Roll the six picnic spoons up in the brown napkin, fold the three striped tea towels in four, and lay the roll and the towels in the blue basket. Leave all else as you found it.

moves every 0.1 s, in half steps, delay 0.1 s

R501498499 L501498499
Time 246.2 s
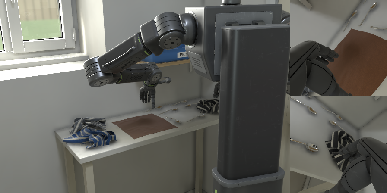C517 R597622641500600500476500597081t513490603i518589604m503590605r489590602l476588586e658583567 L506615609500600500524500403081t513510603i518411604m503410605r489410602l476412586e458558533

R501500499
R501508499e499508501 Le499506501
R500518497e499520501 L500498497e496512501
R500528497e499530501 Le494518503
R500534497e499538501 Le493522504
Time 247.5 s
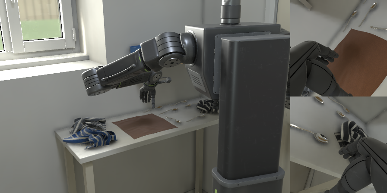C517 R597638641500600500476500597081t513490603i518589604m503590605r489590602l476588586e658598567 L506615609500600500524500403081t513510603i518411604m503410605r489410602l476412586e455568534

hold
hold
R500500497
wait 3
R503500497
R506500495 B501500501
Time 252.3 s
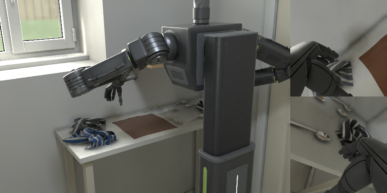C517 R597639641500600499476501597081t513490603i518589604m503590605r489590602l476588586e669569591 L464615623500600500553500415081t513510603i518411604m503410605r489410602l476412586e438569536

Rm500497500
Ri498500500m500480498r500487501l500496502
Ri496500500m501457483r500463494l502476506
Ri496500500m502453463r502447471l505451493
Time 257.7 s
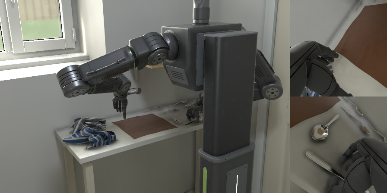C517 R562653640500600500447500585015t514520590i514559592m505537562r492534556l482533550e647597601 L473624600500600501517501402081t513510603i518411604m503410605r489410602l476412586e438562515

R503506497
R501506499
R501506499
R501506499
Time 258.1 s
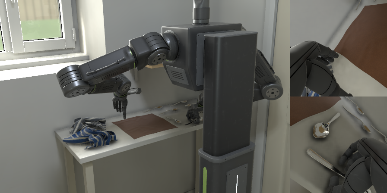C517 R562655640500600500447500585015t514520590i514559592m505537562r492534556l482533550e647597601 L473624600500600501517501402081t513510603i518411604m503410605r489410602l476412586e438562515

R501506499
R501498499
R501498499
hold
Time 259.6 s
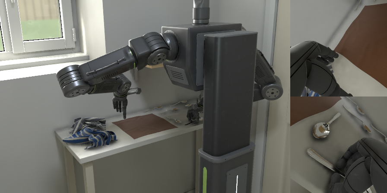C517 R562655640500600500447500585005t514526590i515550592m505537562r492534556l482533550e647597601 L473624600500600501517501402081t513510603i518411604m503410605r489410602l476412586e438562515

Rt500503500i500495500
Rt500503500i500495500
Rt500504500i500496500
Rt500500499i500499499
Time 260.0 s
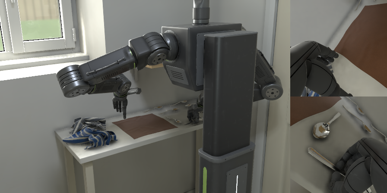C517 R562655640500600500447500585000t514528591i516545592m505537562r492534556l482533550e647597601 L473624600500600501517501402081t513510603i518411604m503410605r489410602l476412586e438562515

Rt501503498i501497498m500500499r500500499l500500499
R501502499t501506497i501493496m500500497r500500497l500500498
Rt501507497l501500498
R501502499m500500497l501500498
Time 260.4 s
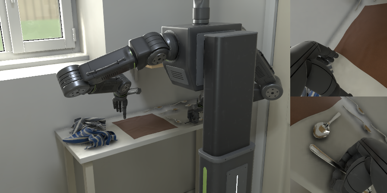C517 R562655640500600500447500585000t515532589i516541590m505536560r492534554l482533549e647597601 L473624600500600501517501402081t513510603i518411604m503410605r489410602l476412586e438562515

Rt501505498i501495498m500500497r500500498l501500498
R501502499r500500498
Rt501506498m500500497r500500498l500500498
Rr500500498l500500498
Rm500500498r500500498
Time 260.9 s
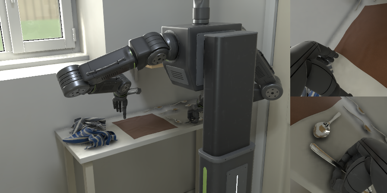C517 R562655640500600500447500585000t515532589i516541590m505537556r492534551l483533546e647597601 L473624600500600501517501402081t513510603i518411604m503410605r489410602l476412586e438562515

Rt501507497m500500498r500500498l500501498
Ri501495497r500501498
Rm500501498
Rl500501499
Rr499501499
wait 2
R501492499r500501499l500501500
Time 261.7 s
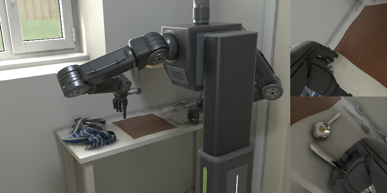C517 R562655640500600500447500585000t515533590i517541590m505538553r491535547l482535543e647597601 L473624600500600501517501402081t513510603i518411604m503410605r489410602l476412586e438562515

R501486499
R501480499
R501478499
R501476499
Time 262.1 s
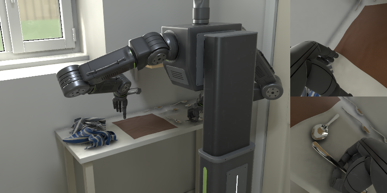C517 R562653640500600500447500585000t515533590i517541591m505538553r491536547l482535543e647597601 L473624600500600501517501402081t513510603i518411604m503410605r489410602l476412586e438562515

R501476499
R500476497
R501478499
R501484499
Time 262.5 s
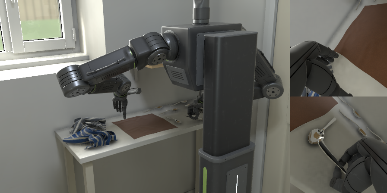C517 R562649640500600500447500585000t515533590i517541591m505538553r491536547l482535543e648596602 L473624600500600501517501402081t513510603i518411604m503410605r489410602l476412586e438562515

hold
hold
hold
R500506500
R500516500
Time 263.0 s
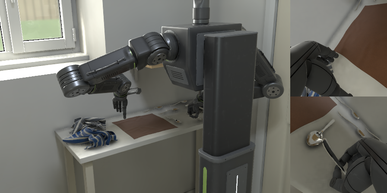C517 R562648640500600500447500585000t515533590i517541591m505538553r491536547l482535543e648596602 L473624600500600501517501402081t513510603i518411604m503410605r489410602l476412586e438562515

R500522497
R500524497
R500524497
R501524499
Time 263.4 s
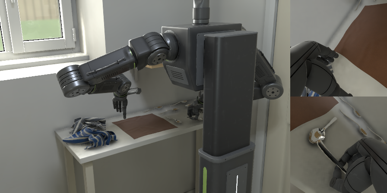C517 R562651640500600500447500585000t515533590i517541591m505538553r491536547l482535543e648597601 L473624600500600501517501402081t513510603i518411604m503410605r489410602l476412586e438562515

R501516499
hold
hold
hold
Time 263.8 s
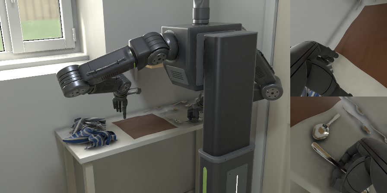C517 R562654640500600500447500585000t515533590i517541591m505538553r491536547l482535543e647598600 L473624600500600501517501402081t513510603i518411604m503410605r489410602l476412586e438562515

hold
Rt500504498i500498498m500500501r500500501l500499501
Rt500497500i499507500m500499505r500499503l501498502
Rt499489502i498516501m500499507r500498507l500499504
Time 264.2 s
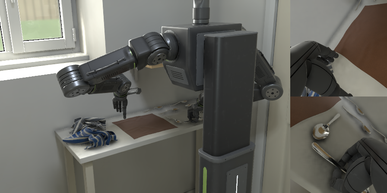C517 R562654640500600500447500585000t515533590i516541591m506538553r492536547l482535543e647598600 L473624600500600501517501402081t513510603i518411604m503410605r489410602l476412586e438562515

Rt500488501i498516501m500499504r500499505l501498505
Rt499490501m500500502l500499504
Rm500500504r500500502l500499503
Rt500498500
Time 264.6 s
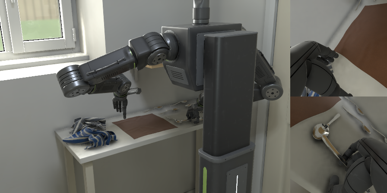C517 R562654640500600500447500585014t514521591i514558591m506536559r492534553l482533549e647598600 L473624600500600501517501402081t513510603i518411604m503410605r489410602l476412586e438562515

Rr500500502
Rr500500501
hold
hold
R504486502
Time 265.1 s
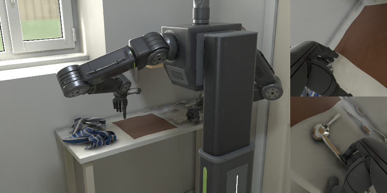C517 R562654640500600500447500585015t514520591i514559592m506536562r492534555l482533550e647598600 L473624600500600501517501402081t513510603i518411604m503410605r489410602l476412586e438562515

R507474502
R511464503
R511462503
R507472502
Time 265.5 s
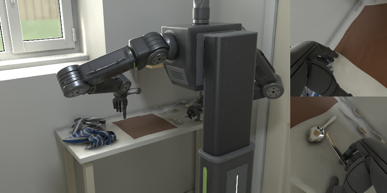C517 R563650641500600500447500585015t514520591i514559592m506536562r492534555l482533550e648596601 L473624600500600501517501402081t513510603i518411604m503410605r489410602l476412586e438562515

hold
hold
hold
hold
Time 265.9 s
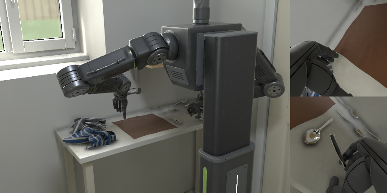C517 R564647641500600500447500585015t514520591i514559592m506536563r492534555l482533550e650595602 L473624600500600501517501402081t513510603i518411604m503410605r489410602l476412586e438562515

Rt500500501i500501502
Rt500495506i500507508m499501509
Rt500484512i501519513m498512529
Rt501476512i503525510m499531539
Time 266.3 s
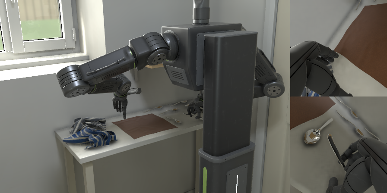C517 R564647641500600500447500585020t514517595i514564597m505536568r492534555l482533550e650595602 L473624600500600501517501402081t513510603i518411604m503410605r489410602l476412586e438562515

Rt499476506i505521504m500549531
Rt498485501i505511500m501537515
Rt498493499i503504499m501523502
Rt499497499m501510499
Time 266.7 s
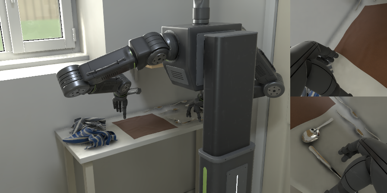C517 R564647641500600500447500585081t513491604i519589604m505582606r492534555l482533550e649595602 L473624600500600501517501402081t513510603i518411604m503410605r489410602l476412586e438562515

hold
R501500501500502500500t500504501i501496500m500495500l501500500
R500502503500506500500t500507501i501496500m500494500
R498502507500512500500t500512501i500492500m500490500
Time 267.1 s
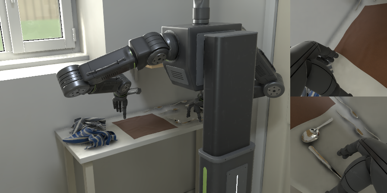C517 R564647641500600500448500585080t513492604i520583606m505585605r492534555l482533550e649595602 L473624600500600501517501402081t513510603i518411604m503410605r489410602l476412586e438562515

R498502507500514500500t500512500i500494498m500490500
R500504508500514500500t500512500i500496498m500488500
R498504507500514500500t500512500i500494499m500488500
R498504507500514500500t500514500i500490500m500488500
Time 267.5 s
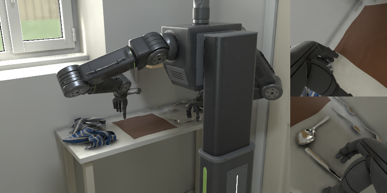C517 R563648642500600500454500589055t513506604i520575605m505572605r492534555l482533550e647597601 L473624600500600501517501402081t513510603i518411604m503410605r489410602l476412586e438562515

R498502507500514500500t500512500i500488500m500488500
R500502506500510500500t500510500i500488500m500490500
R500502503t500502500i500493500m500495500
Rt500503500i500495500m500497500
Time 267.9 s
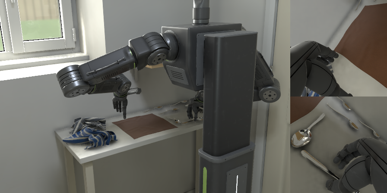C517 R563649644500600500461500592027t513520605i520561605m505558605r492534555l482533550e645600599 L473624600500600501517501402081t513510603i518411604m503410605r489410602l476412586e438562515

Ri500499500
Rt500507498i500497499m500496499r500500499l500500499
Rt500501500i500499500m500499500r500500501l500501500
Rt500504499i500497499m500498499r500499500
